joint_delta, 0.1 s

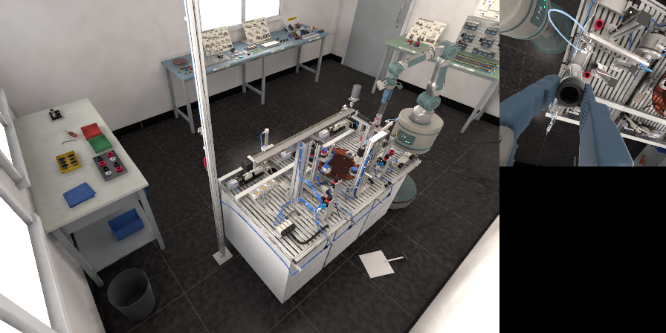R joints 25 2 109 3 68 59, 420 -173 1172, 4 3 -100, 100 7 4, 38. Torso joints 188. Base. Camera 2384 669 2240, -45 -57 -68, -78 62 0

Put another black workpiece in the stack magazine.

R500502501500498500515 B500500500
